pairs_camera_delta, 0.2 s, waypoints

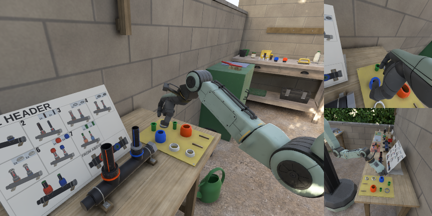R -7 54 731, -37 87 32, -22 -42 88, 31, tips 21 21 131, 21 91 132, 8 53 89, -13 48 80. Base. Camera 475, 2 -90 -43

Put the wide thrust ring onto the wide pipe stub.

position x=+15 y=-7 z=+54 rotation rx=+0.1 ry=+0.6 rz=+2.3 grip=+1 thumb thumb_x=+0 thumb_y=+0 thumb_z=+0 index index_x=+0 index_y=+0 index_z=+0 middle middle_x=+0 middle_y=+0 middle_z=+0 ring ring_x=+0 ring_y=+0 ring_z=+0 | base forward=+0 left=+0 turn_left=+0.0
